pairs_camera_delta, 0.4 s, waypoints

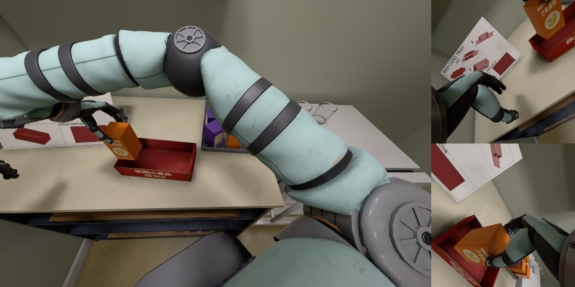R -278 -37 402, 24 64 73, 7 -76 65, 56, tips 13 3 105, 18 71 105, 4 72 105. L -479 99 319, -7 65 76, 17 76 -63, 49, tips 13 -9 104, 17 -71 105, 3 -70 105. Base. Head -30 43. Camera 503, 7 -64 -76

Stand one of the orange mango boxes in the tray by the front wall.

R: position x=-12 y=+42 z=+42 rotation rx=-0.1 ry=-0.1 rz=+0.0 grip=-15 thumb thumb_x=+0 thumb_y=+8 thumb_z=+0 index index_x=+0 index_y=-5 index_z=+0 middle middle_x=+0 middle_y=-3 middle_z=+0 | L: position x=+0 y=+0 z=+0 grip=-1 thumb thumb_x=+0 thumb_y=+0 thumb_z=+0 index index_x=+0 index_y=+1 index_z=+0 middle middle_x=+0 middle_y=+0 middle_z=+0 | base forward=+0 left=+0 turn_left=+0.0
